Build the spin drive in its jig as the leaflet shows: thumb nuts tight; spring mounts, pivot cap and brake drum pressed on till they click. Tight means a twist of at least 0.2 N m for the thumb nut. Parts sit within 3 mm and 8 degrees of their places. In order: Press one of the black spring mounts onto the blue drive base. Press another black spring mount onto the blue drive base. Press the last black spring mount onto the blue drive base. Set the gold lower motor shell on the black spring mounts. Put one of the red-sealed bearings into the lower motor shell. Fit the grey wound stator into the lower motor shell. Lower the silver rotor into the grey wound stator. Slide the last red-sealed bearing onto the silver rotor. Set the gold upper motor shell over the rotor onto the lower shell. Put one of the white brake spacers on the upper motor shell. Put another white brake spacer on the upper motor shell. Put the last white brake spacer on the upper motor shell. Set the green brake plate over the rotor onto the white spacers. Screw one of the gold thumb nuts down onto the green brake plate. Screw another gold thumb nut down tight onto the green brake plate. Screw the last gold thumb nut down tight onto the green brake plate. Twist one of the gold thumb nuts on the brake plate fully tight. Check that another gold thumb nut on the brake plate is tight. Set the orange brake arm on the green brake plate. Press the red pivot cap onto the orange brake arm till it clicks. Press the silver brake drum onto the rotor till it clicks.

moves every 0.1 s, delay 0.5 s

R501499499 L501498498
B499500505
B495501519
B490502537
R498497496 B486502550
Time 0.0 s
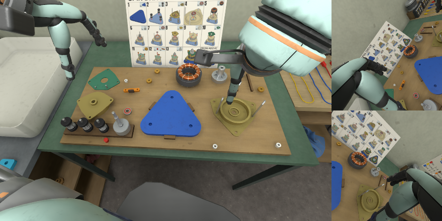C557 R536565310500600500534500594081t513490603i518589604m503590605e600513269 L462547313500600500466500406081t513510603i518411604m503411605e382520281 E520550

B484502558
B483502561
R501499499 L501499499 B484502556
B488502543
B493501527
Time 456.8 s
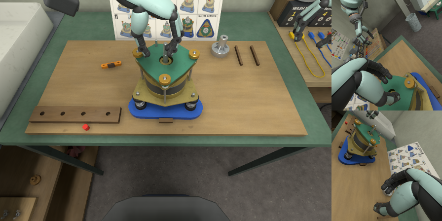C561 R577553323499600500419499559029t512518605i520560605m506560605e628518246 L497550312500600499403500475029t513482605i520440605m505440605e406508285 E500546

L492499509500463501500e524474493
L491499509500463501500
L491499508501462501500
L492501508501462501500
L492502508500463501500e534488501
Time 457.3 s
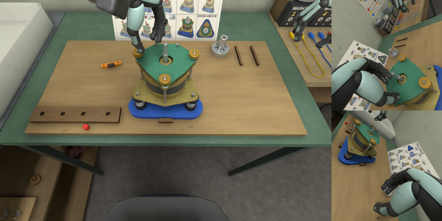C560 R577553324500600500419500559029t512518605i520560605m506560605e628518246 L493549317501600499443500418029t513482605i520440605m505440605e407496277 E500546

L491505508500463501500e534493504
L491509508500463501500
L493511505500466501500
L496513502500470501500
L498512501500476501500
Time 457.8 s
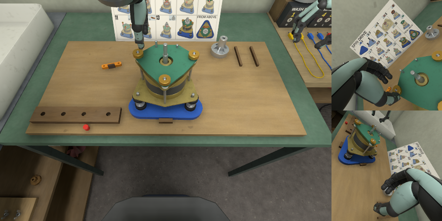C560 R577554324500600500419500559029t512518605i520560605m506560605e628518246 L488550323501600500511500401029t513482605i520440605m505440605e422484273 E500546

L498509500500483501500
L498504499500491500500
L499501499
hold
hold
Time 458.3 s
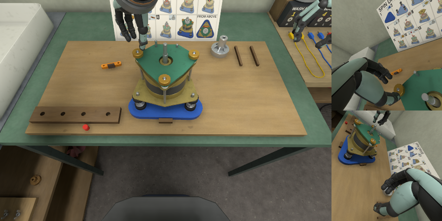C560 R577553324500600500419500559029t512518605i520560605m506560605e628518246 L485556326501600500567500426029t513482605i520440605m505440605e440480274 E500546

L499503499
L499508499
L499510499
L498508499500502500500
L498504499500513501500
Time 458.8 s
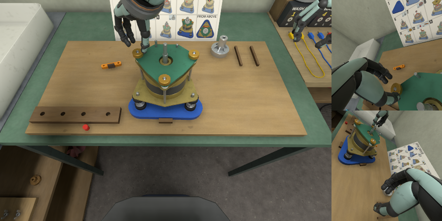C560 R577553324500600500419500559029t512518605i520560605m506560605e628518246 L485558326501600500576500435029t513482605i520440605m505440605e446480274 E500546

L499500498500523501500t500497500i500502500m500502500
L499499498500517500500t500495500i500504500m500504500
Lt500495500i500504500
Lt499500500i500504500m500504500
Li500504500m500504500
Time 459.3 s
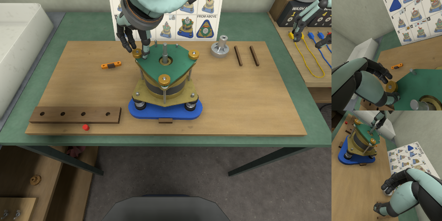C560 R577554324499600500419499559029t512518605i520560605m506560605e628518246 L485563326500600500573500432029t513482605i520440605m505440605e446482276 E500546

Li500504500m500499500
Li500505500m500499500
Lt501487497i499504499m500505498
Lt502478493i498508497m499510496
Lt501484496i498505498m500507498
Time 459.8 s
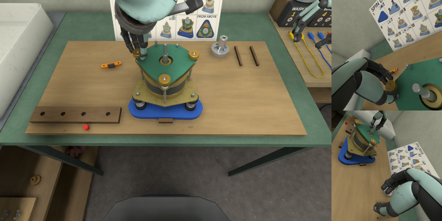C560 R577553324499600500419499559029t512518605i520560605m506560605e628518246 L485563326499600500558500419023t513479605i520444605m505444605e440483277 E500546

L499498499500504500500t502483495i499507498m500507498
L498498499500525500500t502481494i499509497m500509497
L497499499500547500500t503479493i499510497m499510496
L496498500500556499500t501478492i498510496
L497498500499558499500t498477492i498512496m500509496
L498499500500558499500t493475490i498514495m501508497
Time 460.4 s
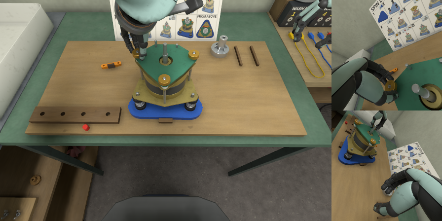C560 R577553324499600500419499559029t512518605i520560605m506560605e628518246 L485563326499600500558500419019t512477604i520446605m505445605e440483277 E500546

L499498501500554499500t494481493i498512496m500507497
L498498501501534499500t495495499i499503499m500503499
L496498501501512499500t496505501i500497501m499500500
Lt495506501i501496501m500498500
Lt495506501i500496500m500498500
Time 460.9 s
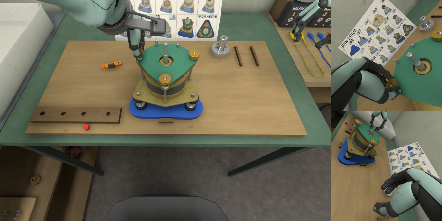C560 R577553324500600500419500559029t512518605i520560605m506560605e629518246 L485563326499600499481499402015t522475604i520445605m504448604e414494280 E500546

Lt496504501i500497500m500498500
Lt498503500i500497500m500497500
Lt498503500
Lt499502500
Lt498500500m500498500
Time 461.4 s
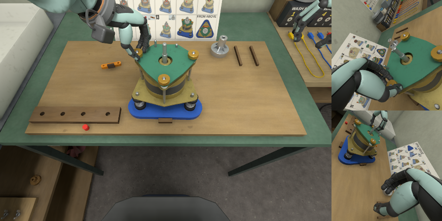C560 R577553324499600500419499559029t512518605i520560605m506560605e628518246 L484563327499600501435500424017t525476603i520444606m504447604e402504280 E500546

Lt495500501m501497501
Lt493500501m501497501
Lm501497501
Lt496501500
hold
L500498499500497500500t498500500
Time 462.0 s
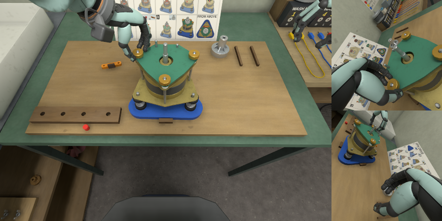C560 R577553324499600500419499559029t512518605i520560605m506560605e628518246 L484563327500600500435500424026t521481604i520440606m504444604e402504280 E500546

L501499497500484500500t499500500
L502499496500473499500t499496500i500504500m500503500
L502498497500480499500t499494500i500506500m500505500
Li500506500m500505500
Lt500499500i500506500m500505500
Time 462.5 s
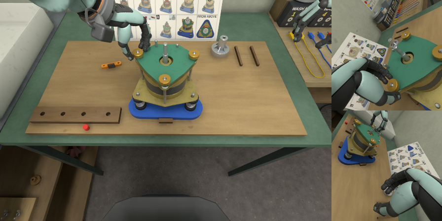C560 R577553324500600500419500559029t512518605i520560605m506560605e628518246 L484563327500600500435500424029t514481605i520440606m505440605e402504280 E500546

Lm500505500
Lt501491498i499504499m500503499
Lt502478494i498509497m500507497
Lt504468487i498513494m500511494
L498498499500504500500t505467486i498515494m500513494
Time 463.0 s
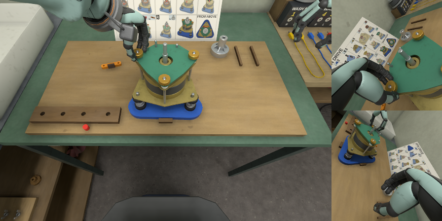C560 R577553324499600500419499559029t512518605i520560605m506560605e628518246 L485563326500600500459500409022t512479605i520445606m505444605e407499280 E500546

L498499500500523500500t505467486i497516494m499514493
L498499501500544500500
L498499501500553500500
L499499502500555500500t499469486i498518493
L500499501500557499500t494470486i498520492m501510495
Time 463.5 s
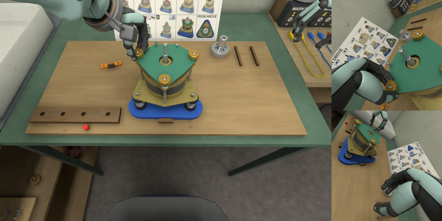C560 R577553324499600500419499559029t512518605i520560605m506560605e628518246 L485563326500600500459500409018t511477605i520447606m505446605e407499280 E500546

L501498500500557499500t492474490i498518494m501508497
L501498500500539498500t495489497i498508498m500503499
L501498499500516499500t498501500i499500500m499499500
L500498498500504500500t496502500i499499500m499497500
Lt496503500i500499499m500496500
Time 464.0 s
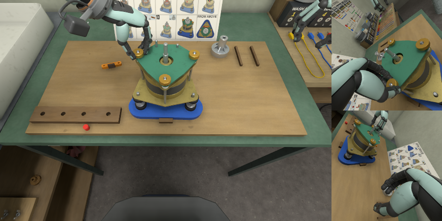C560 R577553324500600500419500559029t512518605i520560605m506560605e629518246 L485563327499600500407499462014t522474604i519445606m504450604e400513283 E500546

Lt496502500i500498499m500497500
Lt497504500i500496499m500495500
Lt493505500m501493501
Lt490505500i501498500
Lt492502500i501500500m502496501
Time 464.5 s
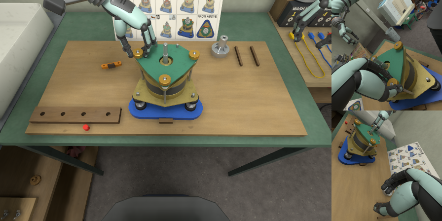C560 R577553324500600500419499559029t512518605i520560605m506560605e628518246 L485563327500600500402500518017t526476604i519443606m503450604e405523290 E500546

hold
hold
L498499497500489500500t499499500e494493494
L497499496500476501500
L498498496500462501500
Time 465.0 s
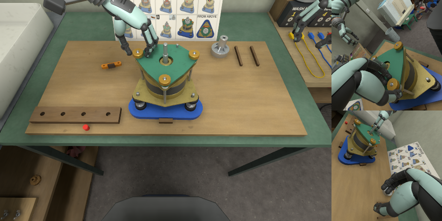C560 R577553324500600500419500559029t512518605i520560605m506560605e628518246 L485563327500600500402500518029t518482604i519439605m504442604e405523290 E500546

L499498497501452500500
L499498498501448499500
L500498498501448499500
L501499499500447500500e524462493
L500498499500447500500
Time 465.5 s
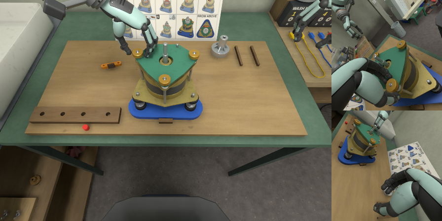C561 R577553323499600500419500559029t512518605i520560605m506560605e628518246 L485563326499600500400499500029t513482604i520439605m505440605e402519287 E500546

L500498499501447500500
L500498500501446501500
L499498500501446502500
L499498499501448502500e565473495
L500498499501458501500
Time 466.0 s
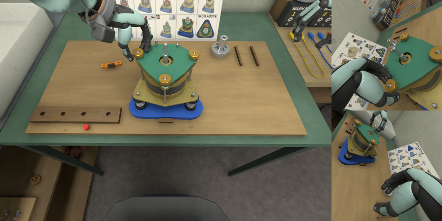C560 R577553324500600500419500559029t512518605i520560605m506560605e629518246 L485563326500600499443499418029t513481604i520439605m505440605e405501279 E500546

L500497499501470501500
L498498498500484501500
L498499498500495501500t500498500i500503500m500502500
Lt500496500i500505500m500504500
Li500505500m500505500
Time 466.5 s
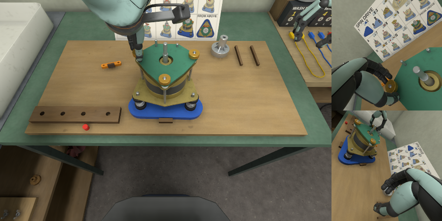C560 R577553324500600500419500559029t512518605i520560605m506560605e628518246 L485563326501600499539499408029t513481604i520439605m505440605e432484277 E500546

L500498499t500501500i500505500m500504500
Li500505500m500505500
Lt500499500i500501500m500501500
Lt501487497i499505498m500505498
Lt502476493i498510496m499509495
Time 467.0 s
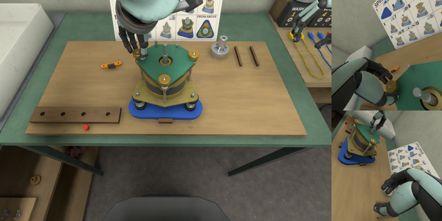C560 R577554324500600500419500559029t512518605i520560605m506560605e628518246 L485563326500600500563500423026t513480604i520442605m505442605e442482276 E500546

L499499499500504500500t503470488i498514494m499513493
L498499499500525500500t503472489i498514495
L497499499500546500500t504472489i498515495m500514494
L496498499500556499500
L496498500500558499500t498473489m500512495
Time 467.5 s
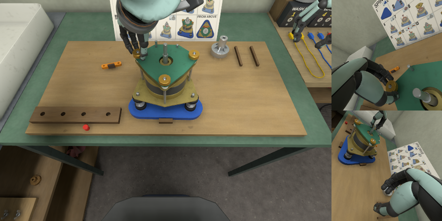C560 R577554324500600500419500559029t512518605i520560605m506560605e628518246 L485563326500600500563500422020t513479604i520446605m505446605e443482276 E500546

L498499501500558500500t493474489i497517494m500509496
L500498501500555500500t495481493i498514496m500505498
L500497500500534499500t495495499i499505499m501500500
L498498499500512499500t495504501i501499500m501499500
L498498498500503499500t495506502i500498500m501497501
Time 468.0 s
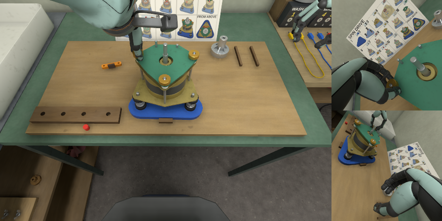C560 R577553324500600500419500559029t512518605i520560605m506560605e628518246 L484564326500600499499499400015t523475604i520445605m504450603e423488279 E500546

Lt495506501i500498499m500496500
Lt495504501i500498500m500496500
Lt497505500i500496500m500495500
Lm500495500
Lt499502500i500498500
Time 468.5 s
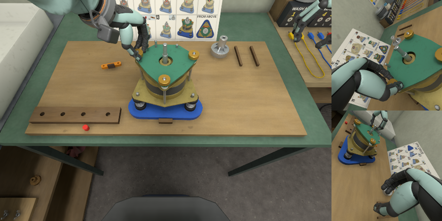C560 R577554324499600500419499559029t512518605i520560605m506560605e628518246 L484563327499600500440500420013t530473602i520444606m504451603e403502279 E500546

Lt494501501m501496501
Lt492500501i500501500
Lt492500501m501497502
Lt494500500
hold
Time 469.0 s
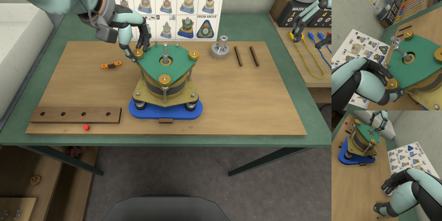C560 R577554324499600500419499559029t512518605i520560605m506560605e628518246 L484563327500600500439500420026t524481603i520439606m504445603e403503279 E500546

Lm500499500
L499498499500497500500t499500500
L501498498500486500500
L503499498500476500500t499498500i500504500m500503500
L502499498500482500500t499496500i500506500m500505500
Lt499496500i500506500m500505500
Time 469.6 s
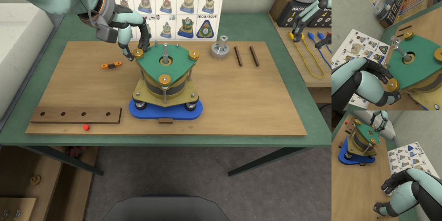C560 R577554324500600500419500559029t512518605i520560605m506560605e628518246 L484563327500600500439500420028t514481604i520440606m505441605e403503279 E500546

L499498499t500501500i500507500m500505500
Lt501501500i500507500m500505500
Li499502499m500505500
Lt500498500i499504499m500501500
Lt501486497i498508497m500505497
